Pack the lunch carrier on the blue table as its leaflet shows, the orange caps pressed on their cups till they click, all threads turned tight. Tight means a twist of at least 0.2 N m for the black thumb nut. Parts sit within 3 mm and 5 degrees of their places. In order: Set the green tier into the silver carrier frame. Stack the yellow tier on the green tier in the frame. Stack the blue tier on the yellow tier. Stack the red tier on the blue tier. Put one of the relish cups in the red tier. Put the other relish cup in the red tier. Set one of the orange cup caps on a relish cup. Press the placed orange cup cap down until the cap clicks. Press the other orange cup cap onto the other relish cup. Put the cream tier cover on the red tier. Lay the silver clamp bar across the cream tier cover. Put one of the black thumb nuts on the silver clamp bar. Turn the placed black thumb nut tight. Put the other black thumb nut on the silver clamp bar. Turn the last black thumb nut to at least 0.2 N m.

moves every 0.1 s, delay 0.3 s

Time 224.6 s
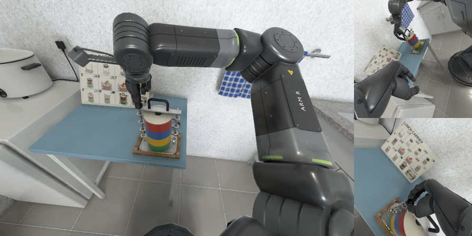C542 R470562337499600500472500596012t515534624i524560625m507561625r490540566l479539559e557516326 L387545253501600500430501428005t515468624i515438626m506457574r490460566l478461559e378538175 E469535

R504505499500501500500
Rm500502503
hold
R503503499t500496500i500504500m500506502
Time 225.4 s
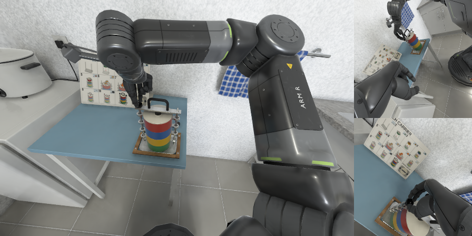C542 R470561337500600501494499600015t515532624i524562625m507561625r490540566l479539559e551512324 L387545253501600500430501428005t515468624i515438626m506457574r490460566l478461559e378538175 E469535

R502497500500457501500m501497499e536519507
R502498501500455501500m501495499
R502499500500455501500m500496499
R502500501501460501500
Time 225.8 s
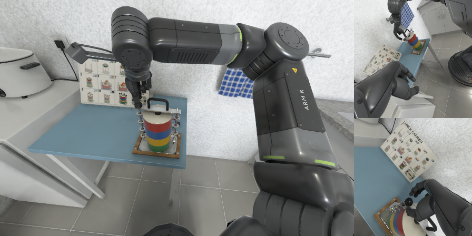C542 R471560336501600500465500594035t515523624i524571625m506576626r490540566l479539559e557514325 L387544253501600500430501428005t515468624i515438626m506457574r490460566l478461559e378538175 E469535

R500499502501476501500m500499500
R499501502e503502500
R499504500500498500500
R501506499
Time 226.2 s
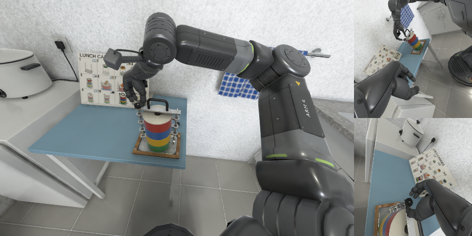C542 R471561337500600500420500561033t514523624i524571625m506571625r490540566l479539559e568524327 L387545253501600500431501428005t515468624i515438626m506457574r490460566l478461559e378538175 E469535

R502508499
R502507500
R501505500
R501502500
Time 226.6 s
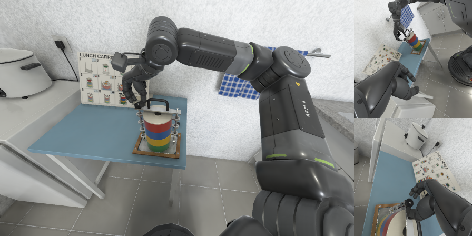C542 R470562337500600500418500557033t514523624i524571625m506571625r490540566l479539559e569525327 L387545253501600500431501428005t515468624i515438626m506457574r490460566l478461559e378538175 E469535

hold
hold
Ri500499500m500499500
Rt501504500i500495500m500495500
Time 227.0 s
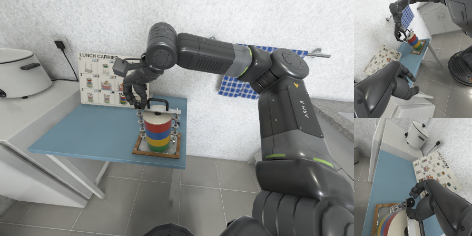C542 R470564337500600500418500557033t514523624i524571625m506571625r490540566l479539559e569526328 L387545253501600500431501428005t515468624i515438626m506457574r490460566l478461559e378538175 E469535

hold
Rt500504500i500495500m500495500
Rt500504500i500495500m500495500
Ri500495500m500495500
Rt500499500i500495500m500499500
Rt500506498i499497499m500497498
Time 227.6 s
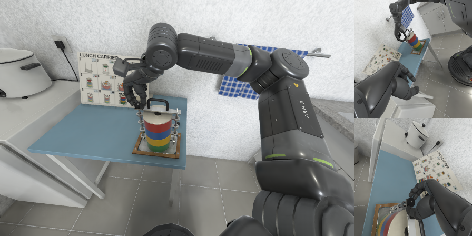C542 R470564337500600500418500557025t515526624i524566625m506567625r490540566l479539559e569526328 L387545253501600500430501428005t515468624i515438626m506457574r490460566l478461559e378538175 E469535

Rt501517495i498493497m500493496r500500497l500500498
Rt503526492i498490496m499488495
Rt503525492i498489496l501500497
Ri498488496m499488495r500500497
Rl501500498
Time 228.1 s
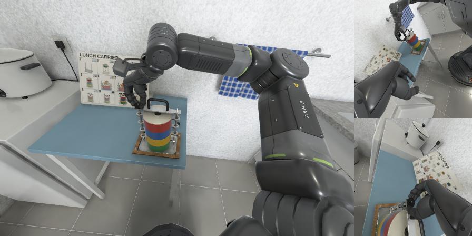C542 R470564337500600500418500557019t515528624i524562625m506563625r490541565l479540558e569526328 L387545253501600500430501428005t515468624i515438626m506457574r490460566l478461559e378538174 E469535

Rr500500497l500500498
Rr499500497l500500498
hold
R501499500500506500500r500501497l500500498
R501499500500521500500
R502499499500537500500
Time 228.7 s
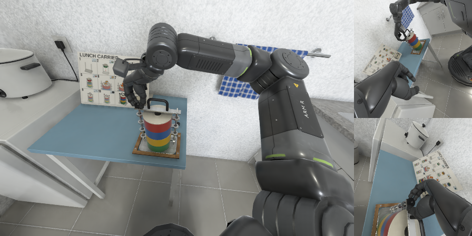C542 R470564337500600500418500557018t515529624i524562625m506563625r490540560l479540555e569526328 L387545253501600500431501428005t515468624i515438626m506457574r490460566l478461559e378538175 E469535

R502499499500545500500r499501499l500501499e471477495
R502499500500542500500
R503499500500527500500t508523492m500486495r499501499l500501499
hold
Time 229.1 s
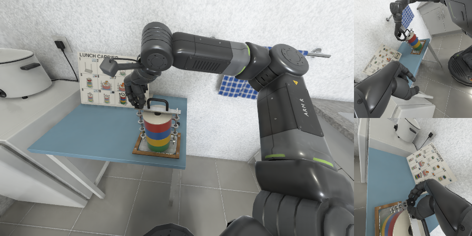C542 R470564337500600500434500575018t512529624i524562625m506564625r491541557l479540553e566522327 L387545253501600500430501428005t515468624i515438626m506457574r490460566l478461559e378538175 E469535

Rt510524492m499485494r500501499l500501499
hold
hold
R503500500500490500500t504513496i499494498m500491497
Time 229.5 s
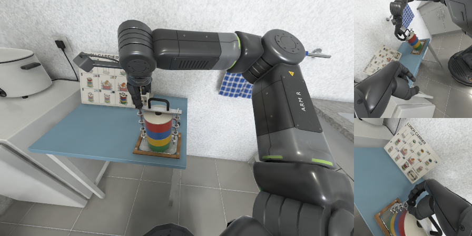C542 R471564337500600500467500595018t512530624i524561625m507565626r490542557l478541552e559517326 L387545253501600500430501428005t515468624i515438626m506457574r490460566l478461559e379538175 E469535

R503500500500481500500t499501500i500499500m501499500e514508502
R504499500500483500500t499499500i500501500m501501500
R503499500t498499500i500501500m500502500
Rt498498499i499501499m500502499
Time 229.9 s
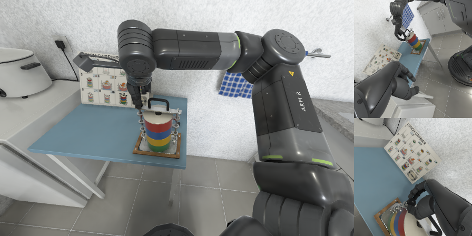C542 R471564337500600500467500594018t513530624i524561625m506565626r490543556l478542551e559517326 L387545253501600500430501428005t515468624i515438626m506457574r490460566l478461559e378538175 E469535

Rt499498500i499501500m500502500
Rt500494500i499507500m500505500r500499502l501498502
Rt501496500i499508500m500503500r500498506l500499502
Rt502497501r500500505l501498506
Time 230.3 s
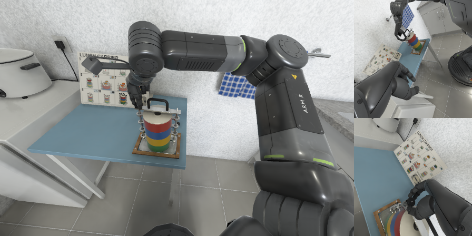C542 R470564337500600500451500587023t513528624i525564625m507568626r490543556l478542551e562519327 L387545253501600500430501428005t515468624i515438626m506457574r490460566l478461559e378538175 E469535

Rt502499500i500502500r500499503l500500504
Ri500499500r500500502l500500503
Rr500500502l500500502
Rr500500502
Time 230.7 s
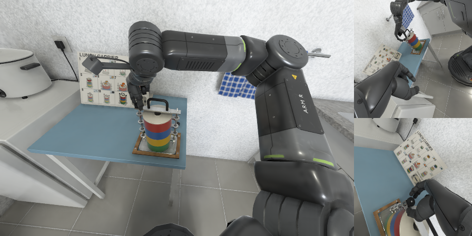C542 R471564337500600500451500587034t514523624i523572625m507571626r490541561l478540554e562519326 L387545253501600500431501428005t515468624i515438626m506457574r490460566l478461559e378538175 E469535

Rr500500502l501500502
Rr500500502
Rr500500502
Rl500499501
Rr500499501
hold
R502499500500488500500
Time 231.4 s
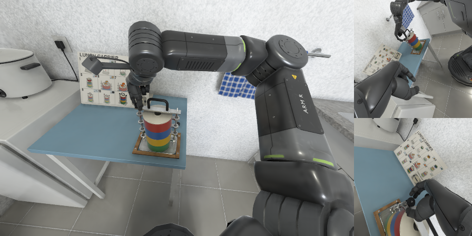C542 R470564337500600500451500587034t515522624i523571625m507571626r490541565l479540559e562519326 L387545253501600500431501428005t515468624i515438626m506457574r490460566l478461559e378538175 E469535

R502499500500467500500
R502499501500458500500e525521504
R502499502500471501500
R501499500500488501500
R500499499
